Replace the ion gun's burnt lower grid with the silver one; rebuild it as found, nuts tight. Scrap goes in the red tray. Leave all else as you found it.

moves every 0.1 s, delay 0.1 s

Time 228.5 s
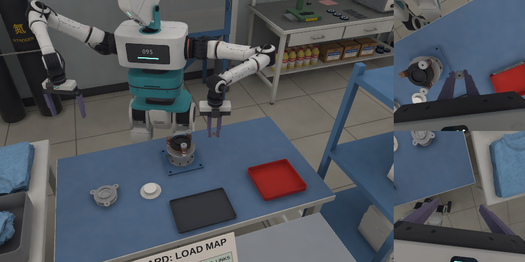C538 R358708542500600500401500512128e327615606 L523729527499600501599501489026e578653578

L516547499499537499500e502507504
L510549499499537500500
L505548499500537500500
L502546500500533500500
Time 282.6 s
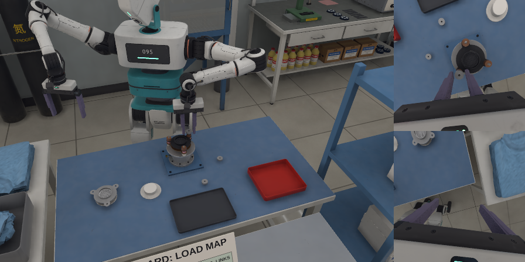C538 R358709542500600500401500512128e327615606 L492729537500600500400500496036e563648558

L500500500
hold
L500500500500500500464
hold
hold
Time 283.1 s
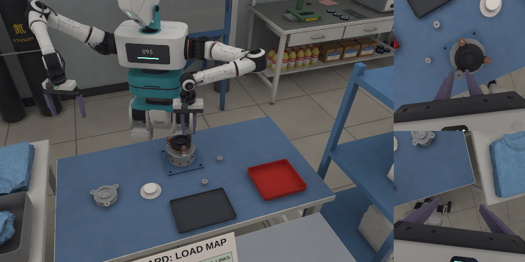C538 R358708542500600500401500512128e327615606 L492729537500600500400500498036e563648558

hold
hold
hold
L500500500500489500500
L500500500500467500500
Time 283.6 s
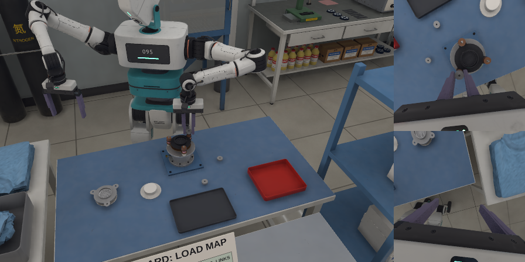C538 R358708542500600500401500512128e327615606 L492729537500600500400500496027e563648558

L500500500500451500500e500498500
L500500500500446500500
L500499500500446500500
L500499500500445500500e501497501
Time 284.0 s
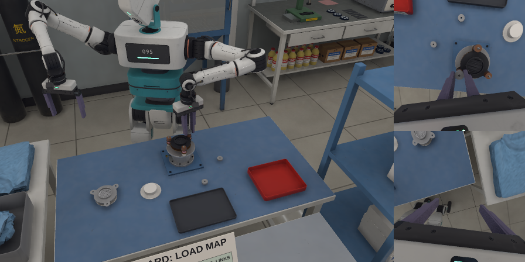C538 R358708542500600500401500512128e327615606 L492729537500600500428500431027e563648558

L500499500500445500500
L500499500500445500500
L500499500500445500500e500498500
L500499500500445500500
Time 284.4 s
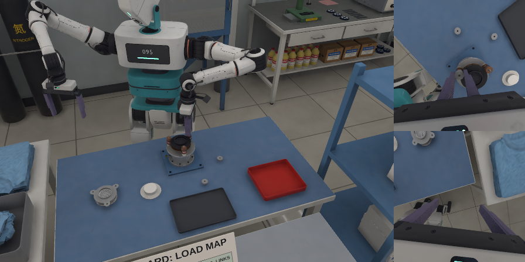C538 R358708542500600500401500512128e327615606 L492729537500600500503500400027e563647558

L500499500500445500500
L500498500500445500500e501498501
L500498500500445500500
L500498500500446500500e500495501
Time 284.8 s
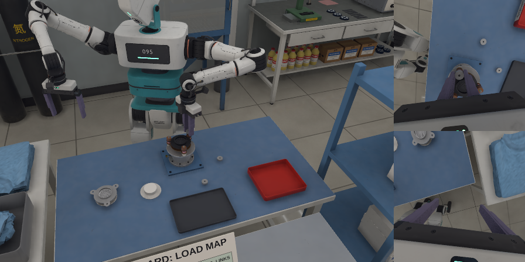C538 R358709542500600500401500512128e327615606 L492729537500600500576500435027e563647558

L500498500500446500500
L500498500500445500500
L500498500500445500500
L500498500500445500500e499496500
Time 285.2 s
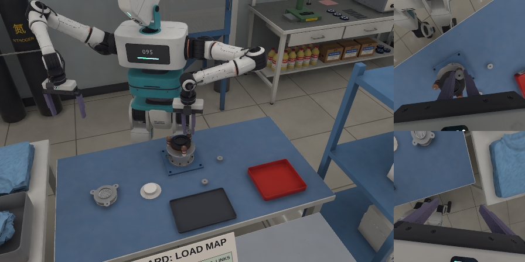C538 R358708542500600500401500512128e327615606 L492729537500600500599500513027e563646558

L500498500500445500500
L500498501500445500500
L500500500500445500500
L500500500500445500500e499497500
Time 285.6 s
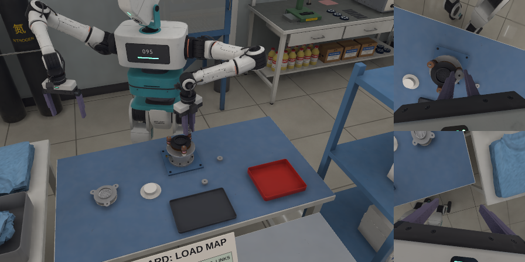C538 R358709542500600500401500512128e327615606 L492728537500600500557500582027e563646558

L500500500500456500500
L500499500500478500500
hold
hold
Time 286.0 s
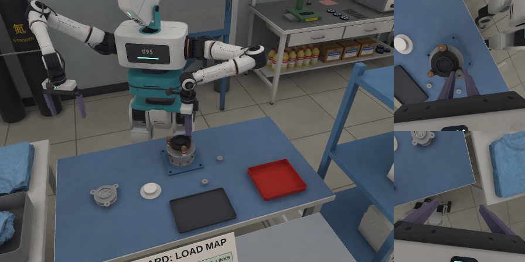C538 R358709542500600500401500512128e327615606 L492728537500600500509500600027e562645558

L500491500
L502483501500502500500
L515481502500512500500
L530484503500524500500
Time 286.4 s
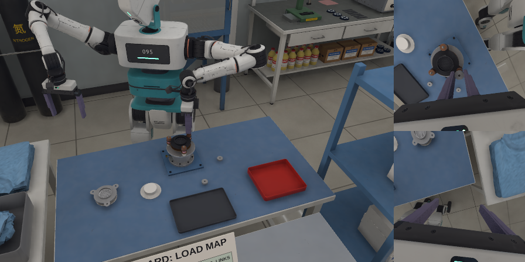C538 R358709542500600500401500512128e327615606 L493723537500600500513500599027e565644562

L540493505500531500500
L545502504500533500500
L543514504500533499500
L537526504500533499500
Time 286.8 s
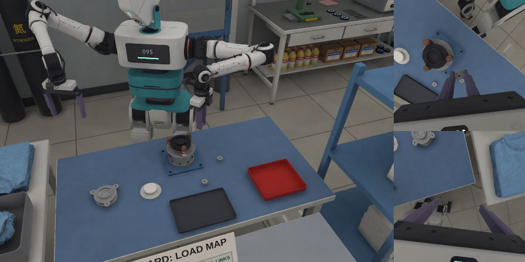C538 R358708542500600500401500512128e327615606 L511721539499600500556501583027e578651579

L528536503500533499500
L520542502500533499500
L513545501500534499500
L508546501500534499500e498504497
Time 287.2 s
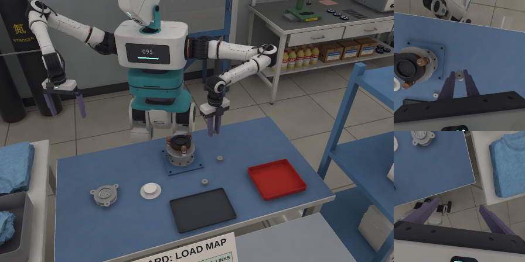C538 R358708542500600500401500512128e327615606 L522738540500600500589500546027e581657585

L505546500499533500500e497504491
L502542499499530500500e496507489
Re499502501 L501532500500518500500e496508491
L500519500e498505495
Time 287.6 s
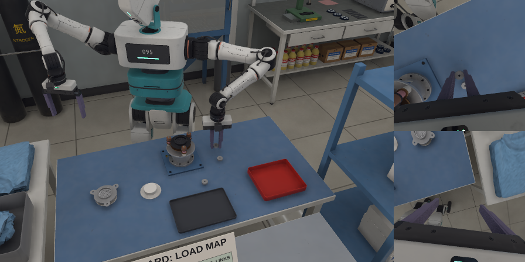C538 R358709542500600500401500512128e327616606 L524758540500600500600500501027e579660581

L500510500
L500506500
hold
hold
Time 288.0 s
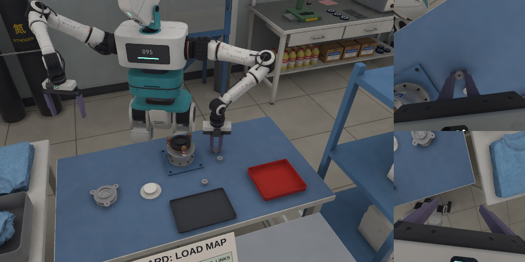C538 R358708542500600500401500512128e326616606 L524762540500600500600500499027e578661580

L500501500500500500510
hold
hold
hold
L499495500
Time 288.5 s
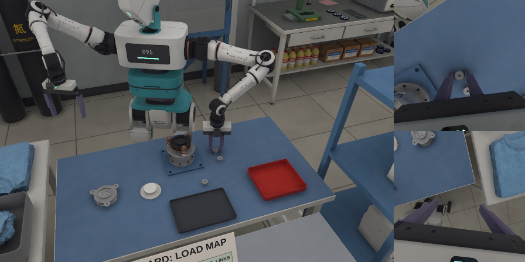C538 R358709542500600500401500512128e326616606 L524762540500600500600500499037e578661580

L499487500
L499474499500506500500
L499459500500517500500
L496449499500524500500
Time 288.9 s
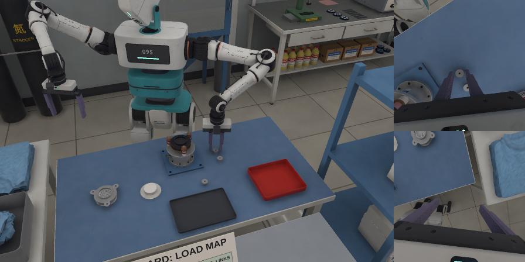C538 R358709542500600500401500512128e326616606 L524753540500600500600500492037e580659584

L491447499500526500500
L484450497500527500500
L475454495501527500500e491482479
L465464493501527499500e483478465
